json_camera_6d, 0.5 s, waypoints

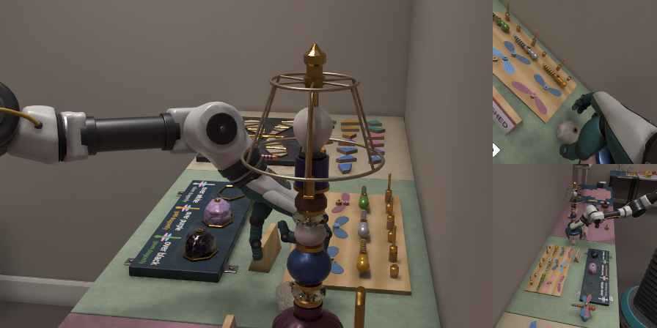R 60 132 1059, 0 95 30, 100 0 1, 69, tips 15 5 125, 24 89 126, 7 89 125, -10 40 66, -21 39 60. Base. Camera 526, 0 -95 -30
{"arm": {"position": [0.060, 0.132, 1.059], "rotation": [-0.010, -0.300, 0.954, 1.000, -0.003, 0.010], "gripper": 0.069, "thumb": [0.015, 0.005, 0.125], "index": [0.024, 0.089, 0.126], "middle": [0.007, 0.089, 0.125], "ring": [-0.010, 0.040, 0.066], "little": [-0.021, 0.039, 0.060]}, "base": [0.000, 0.000, 0.000]}

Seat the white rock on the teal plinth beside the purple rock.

{"arm": {"position": [0.072, 0.156, 1.036], "rotation": [-0.015, -0.298, 0.954, 1.000, -0.007, 0.013], "gripper": 0.069, "thumb": [0.015, 0.005, 0.125], "index": [0.024, 0.089, 0.125], "middle": [0.007, 0.089, 0.125], "ring": [-0.010, 0.040, 0.066], "little": [-0.021, 0.039, 0.060]}, "base": [0.000, 0.000, 0.000]}
